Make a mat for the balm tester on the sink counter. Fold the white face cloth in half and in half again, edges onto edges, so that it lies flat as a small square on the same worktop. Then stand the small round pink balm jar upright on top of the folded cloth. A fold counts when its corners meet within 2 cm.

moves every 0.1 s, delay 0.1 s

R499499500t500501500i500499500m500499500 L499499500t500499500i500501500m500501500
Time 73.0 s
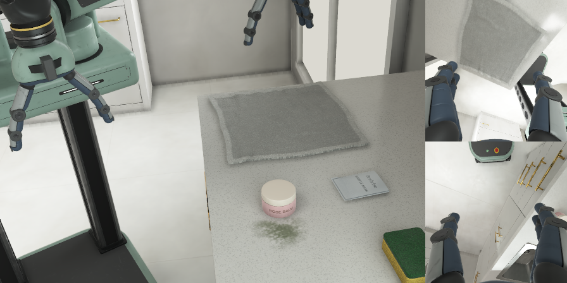C533 R432603429500600500587500550126t500425646i512574647m488574647e413551443 L527604514500600500413500450126t500575645i512426647m488426647e504551520

R504502503500497500500t500512500i500488500m500488500 L502501498500497500500t500488500i500512500m500512500
R510505507500493500500 L505505495500493500500i500512500m500512500
R519511513500488500500t500511499i500490499m500490499 L510510491500488500500t500489500i500511500m500511500
R528515519500484500500t500507499i500490499m500490499 L514515487500484500500t500493499i500511499m500511499
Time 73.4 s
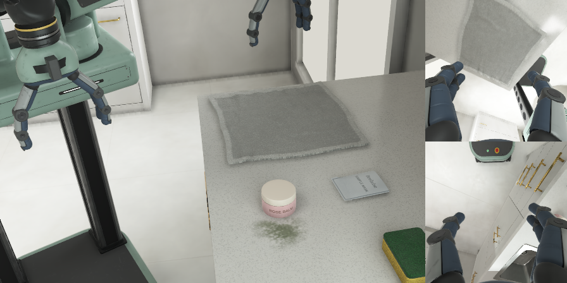C533 R434604430500600500584500554110t500436646i512562647m488562647e414551444 L528605514500600500416500446110t500564646i512437647m488437647e505551520

R534518524500482500500t500506500i500489500m500489500 L518517485500482500500t500494500i500511500m500511500
R537519527500481500500t500506500i500488500m500488500 L519519484500481500500t500494500i500511500m500511500
R538520527500481500500t500506500i500488500m500488500 L520519483500481500500t500494500i500512500m500512500
R539520528500481499500t500507500i500488500m500488500 L520519483500482500500t500493500i500512500m500512500
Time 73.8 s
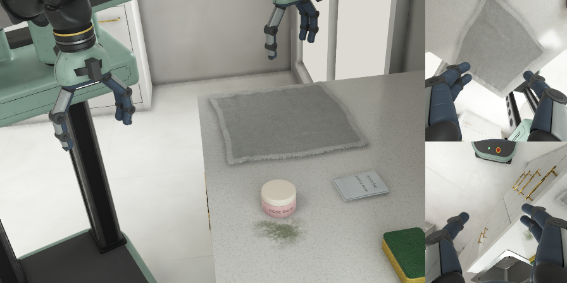C533 R445610438499600500572501570089t500444646i512550647m488550647e423556449 L534611509500600500428500430090t500557646i512449647m488449647e510556516

R539520527501482499500t500508500i500488500m500488500 L521519482500482499500t500492500i500512500m500512500
R539520528501483499500t500509500i500488500m500488500 L520519483500483499500t500491500i500512500m500512500
R539520527500484500500t500509500i500488500m500488500 L520520483500483499500t500491500i500512500m500512500
R539520528500484500500t500509500i500488500m500488500 L520520483500484500500t500491500i500512500m500512500
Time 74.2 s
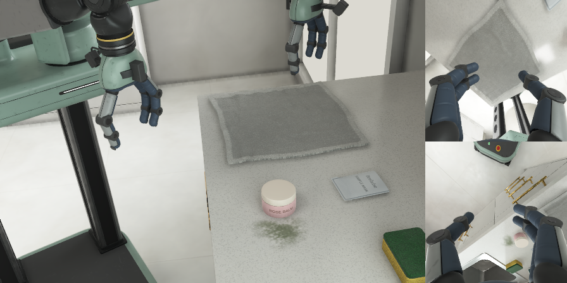C533 R458617447500600500556500583066t500453646i512536647m488536647e434561456 L541617503500600500444500417066t500547646i512464647m488464647e517561511

R539520528500484500500t500509500i500495500m500495500 L520520482500484500500t500491500i500505500m500505500
R538520528500484499500t500511500i500495500m500495500 L520520483500484500500t500489500i500505500m500505500
R538521527500484499500t500512500i500497500m500497500 L520521483500484500500t500488500i500504500m500504500
R538521527500484499500t500505500i500499500m500499500 L520521483500484499500t500492500i500501500m500501500
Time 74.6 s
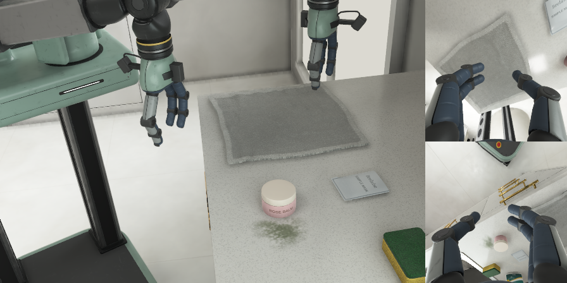C533 R471624457500600500540501592046t500465646i512528647m488528647e447567464 L548625498500600500461500408046t500536646i512472647m488472647e524567506

R538522527501483500500t500506499i500493499m500493499 L520522483500484499500t500494499i500507499m500507499
R537523527501483500500t500505500i500499500m500499500 L519522483500483499500t500495500i500501500m500501500
R537524526501482500500t500509498i500494499m500494499 L519523483500482500500t500491498i500506499m500506499
R536525526500482499500t500501500i500501500m500501500 L519524484499482500500t500499500i500499500m500499500
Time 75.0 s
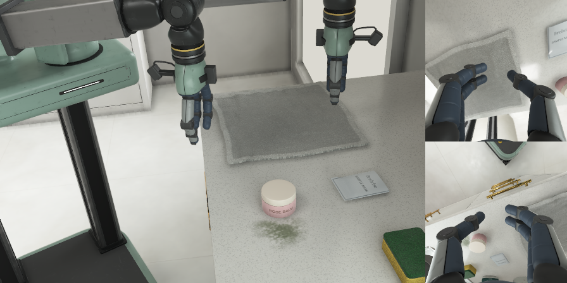C533 R484632466499600500521500598034t500473645i512524646m488524646e459573471 L555632492500600501479501402034t500527645i512476646m488476646e531573501

R535525525500482499500t500500501i500502500m500502500 L518525484499482500500t500501500i500498500m500498500
R533526524500481499500t500498501 L517525485500481499500t500502501
R528523520500483499500 L514523487500483500500
R522520516500485500500 L511519490500485500500
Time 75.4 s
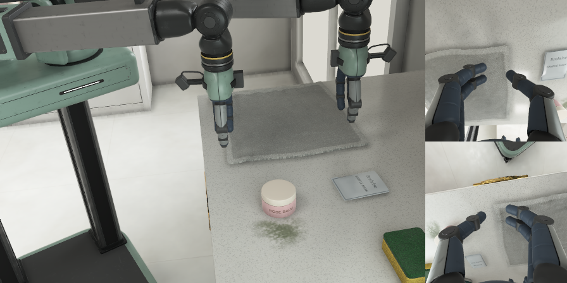C533 R496641474500600500500500600034t500474646i512525646m488525646e470580478 L561641487500600500500500400034t500526645i512475646m488475646e537580497

R514513510500490500500 L507513494500490500500
hold
hold
L499499499
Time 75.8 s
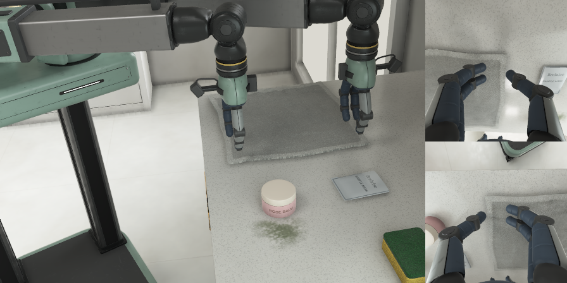C533 R501646478500600500489500599035t500474646i512525646m488525646e476585482 L564646485499600500512500401034t500526646i512475646m488475646e541585494

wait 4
R498498499 L499497499
L498497499
hold
hold
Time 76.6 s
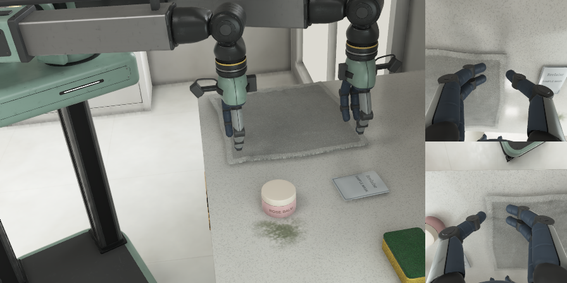C533 R501645478500600500489500599035t500474646i512525646m488525646e476585482 L564645485500600500512500401034t500526646i512475646m488475646e540585494

hold
R499501499 L500500499
R499510498 L501510499
R500521497500499500500 L501521498500499500500
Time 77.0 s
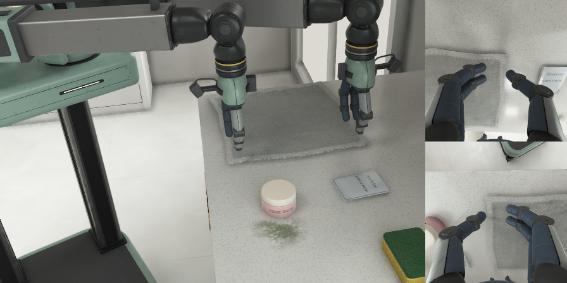C533 R501646478500600500489500599035t500474646i512525646m488525646e476585482 L564646485500600500511500401034t500526646i512475646m488475646e540585494

R500527497 L501527498
R500526498t500505500i500496500m500496500 L500526499t500495500i500504500m500504500
R499518500 L499517500
R498508502t500505500i500496500m500496500 L499508502t500495500i500504500m500504500
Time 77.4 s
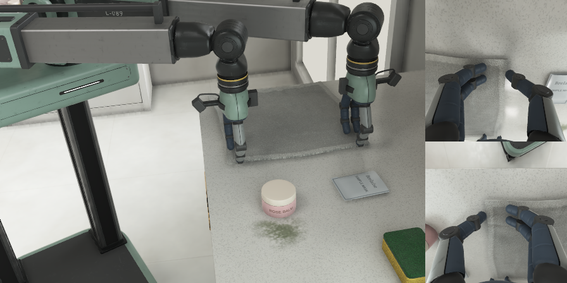C533 R501654477500600500488500599031t500476646i512524646m488524646e476591481 L564654485499600500512500401030t500524646i512476646m488476646e541591493

R498502503t500505500i500496500m500496500 L499502504t500495500i500504500m500504500
R498501504t500505500i500496501m500496501 L499502504t500495500i500504500m500504500
R499501504t500505500i500496501m500496501 L499501504t500495500i500504501m500504501
R499501504t500505500i500496501m500496501 L499501504t500495500i500503501m500504501
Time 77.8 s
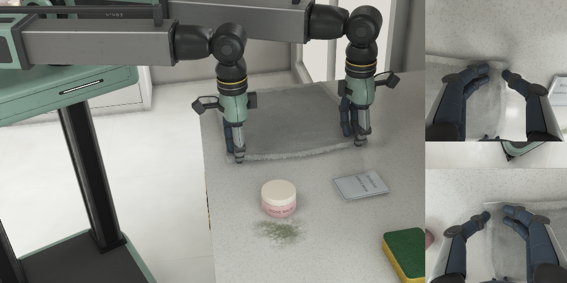C533 R501655478500600500488500599019t500482646i512518646m488518646e476593482 L564655486500600500512500401019t500518646i512482646m488482646e541593494

R499501504t500505500i500496500m500496500 L499501504t500495500i500503501m500504501
R499501504t500505500i500495500m500495500 L499501504t500495500i500504500m500505500
R499501503t500505500i500496500m500496500 L499501504t500495500i500504500m500505500
R499501503t500505500i500496501m500496501 L499501504t500495500i500504501m500505500
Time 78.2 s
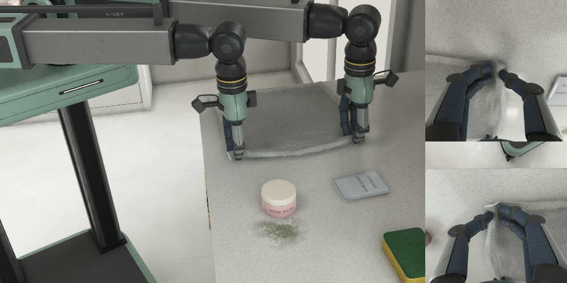C533 R501655479500600500488500599008t500488646i512512646m488512646e476593483 L564655487500600500512500401008t500512646i512487646m488487646e541593495

R499501502t500505500i500496501m500496501 Lt500495500i500503501m500504500
Rt500506499i500496500m500496500 Lt500494500i500504501m500504501
Rt500506499i500495500m500495500 Lt500493499i500504500m500505500
Rt500502499i500494500m500494500 L499502500t500498499i500505500m500506500
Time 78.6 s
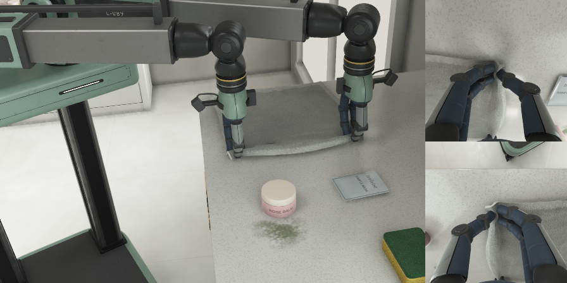C533 R501655480500600500488500599002t500491646i512509647m488509647e476593484 L564655488500600500512500401001t500509647i512490647m488490647e541593496

Li500506499m500507499
Rt500509497i500495498m500495498 Li500507499m500502499
Rt500519491i500489494m500489494 Li500507499
Rt500527485i500482490m500482490 Lt500492497i500504498m500506498
Rt500528484i500480490m500480490 Lt500483492i500511495m500513495
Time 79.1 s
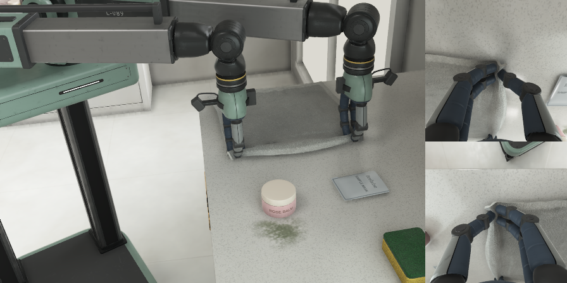C533 R501655480500600500488500599000t500491646i512507647m488507647e476593484 L564655488500600500512500401001t500511647i512493647m488492647e540593497

R499498499i500481490m500481490 L500499499t500475486i500517491m500519491
R499488497501500499500 L500489498499500500500t500473484i500519490m500521489
R499475496 L500475496
R500460494502500499500 L500459495498500499500m500520490
R499449494 L499448494498500499500
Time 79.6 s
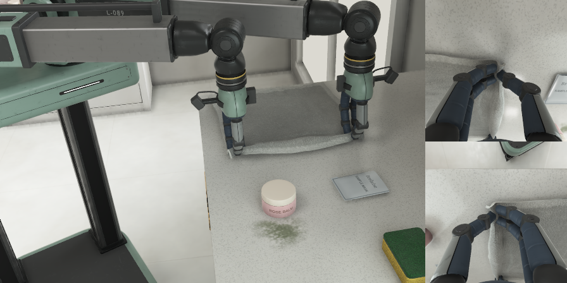C533 R501652480500600501488500599000t500492646i512507647m488507647e475591483 L564652488500600500512500401000t500509646i512494646m488494647e540591497

R499446493502500499500 L499446494498500499500
R499448493 L500448494498500499500
R499457494 L500456494
R500467495501500500500 L500467495
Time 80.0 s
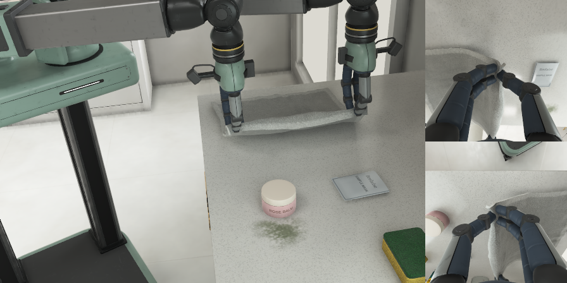C533 R501636478501600502488498599000t500492646i512507647m488507647e475576481 L564636486501600497512497401000t500509646i512494646m488494647e540576496

R499481497 L499481497499500500500
R499490498
hold
L499498500
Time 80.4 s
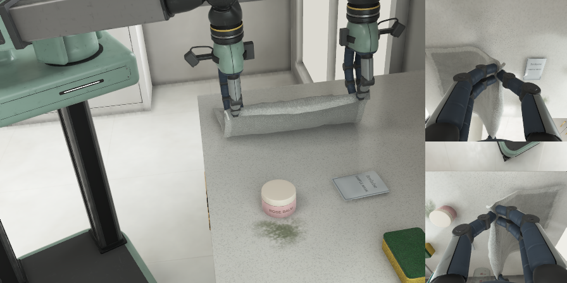C533 R501627477501600503488497599000t500492646i512507647m488507647e475569479 L564627485501600496512496401000t500509646i512494646m488494647e540569496

R499499500
hold
hold
hold
R499500500
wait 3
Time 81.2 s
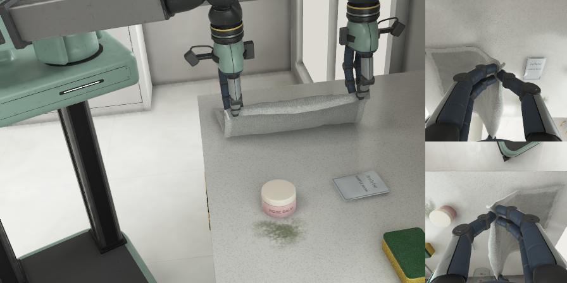C533 R501627477501600503488497599000t500492646i512507647m488507647e476569479 L564627485501600496512496401000t500509646i512494646m488494647e540569496

R497499510501500499500 L497499508
R494499521 L495499517499500500500
R491500535502500499500 L492500529498500500500
R488501544502500499500 L490500537496500499500
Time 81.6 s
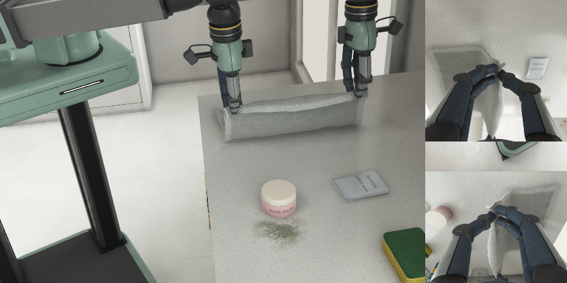C533 R500628481502600504488496599000t500492646i512507647m488507647e475570481 L564627488501600495512495401000t500509646i512494646m488494647e539569498

R487503549 L489502543496500499500
R487506553503500500500 L489505546496500499500
R489512552503500500500 L490512547496500500500
R490520550503500500500 L491519546496500500500
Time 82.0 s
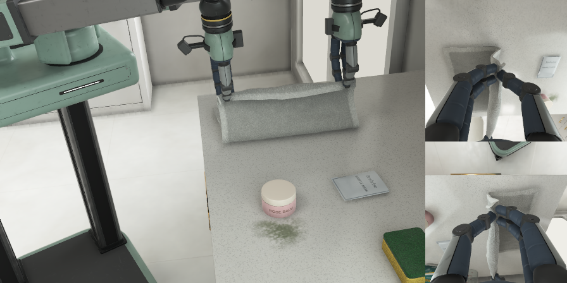C533 R497629497503600506488494599000t500492646i512507647m488507647e470571494 L560629502502600491512490401000t500509646i512494646m488494647e535571512

R492528546502500500500 L492528542496500500500
R493534542502500500500 L493534538496500499500
R494538534502500501500 L495538532496500499500
R495538527 L496538526496500500500
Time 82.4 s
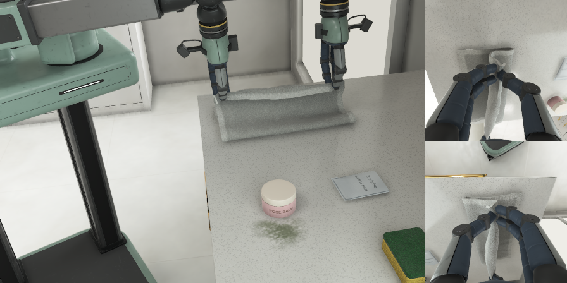C533 R494639513503600509488492599000t500492646i512507647m488507647e468578506 L558638516502599486512486402000t500509646i512494646m488494647e532578527

R497534519t500526485 L497534519496500500500
R498527512501500501500 L498527512496500500500
R498517506 L498517507
hold
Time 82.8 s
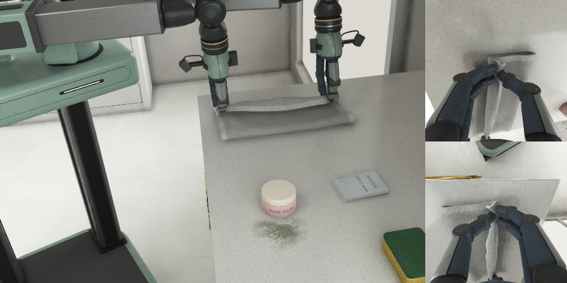C533 R493650519501600510488490599000t500492646i512507647m488507647e467588512 L557650522502598481512481403000t500509646i512494646m488494647e531589535

hold
R499499500
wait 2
R501494488 L501494488
R502489475 L503488475
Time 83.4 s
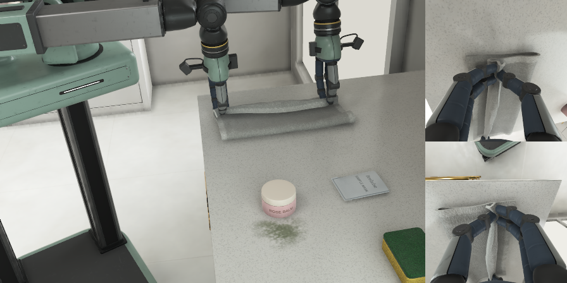C533 R493651520501599510488490599000t500492646i512507647m488507647e467590512 L557651523502598480512480403000t500509646i512494646m488494647e530591537

R504482459 L504482459
R505478448 L505478448
R506474441 L506475441
R506472437 L507472437
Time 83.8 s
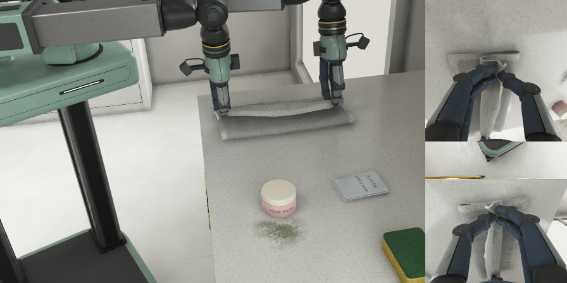C533 R495647510501599510488490599000t500492646i512507647m488507647e469586503 L558647512502598481512481403000t500509646i512494646m488494647e532587528

R506471436 L507470436
R506469443 L506468443
R502467476 L503466476
R498468515 L499467515
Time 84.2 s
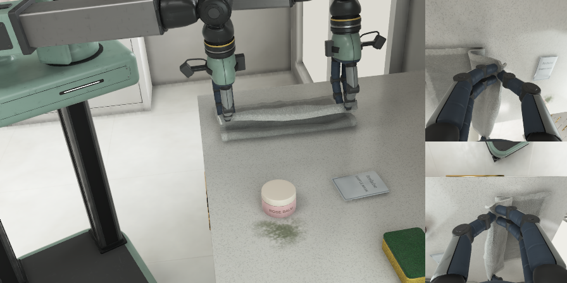C533 R497638489501599510488490599000t500492646i512507647m488507647e471578486 L561637492502598481512481403000t500509646i512494646m488494647e535579510

R493479548 L494479546
R491495562 L491495559
R490516561 L491516557
R491532556 L492532551
